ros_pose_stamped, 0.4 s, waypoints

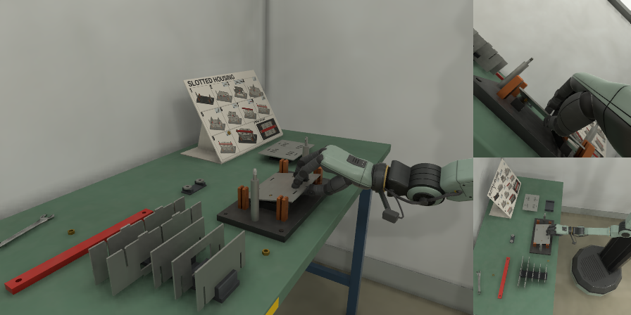R 547 -259 58, 69 -39 -61, 61 -14 78, 1, tips 20 42 149, 28 63 149, 6 62 148, -15 56 143. Base. Camera 623 490 390, 10 -94 -33, -100 -10 -2
pose: {position: {x: 0.5473, y: -0.2594, z: 0.0581}, orientation: {x: 0.730, y: 0.520, z: 0.190, w: 0.401}}
gripper: {position: 0.0009}
thumb: {thumb_x: 0.0197, thumb_y: 0.0421, thumb_z: 0.1485}
index: {index_x: 0.0278, index_y: 0.0626, index_z: 0.1493}
middle: {middle_x: 0.0056, middle_y: 0.0616, middle_z: 0.1484}
ring: {ring_x: -0.0154, ring_y: 0.0556, ring_z: 0.1426}
base: {forward: 0.0000, left: 0.0000, turn_left: 0.000}

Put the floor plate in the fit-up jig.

pose: {position: {x: 0.5465, y: -0.2560, z: 0.0457}, orientation: {x: 0.740, y: 0.522, z: 0.175, w: 0.386}}
gripper: {position: 0.0000}
thumb: {thumb_x: 0.0167, thumb_y: 0.0772, thumb_z: 0.1324}
index: {index_x: 0.0251, index_y: 0.0372, index_z: 0.1361}
middle: {middle_x: 0.0063, middle_y: 0.0536, middle_z: 0.1445}
ring: {ring_x: -0.0155, ring_y: 0.0558, ring_z: 0.1427}
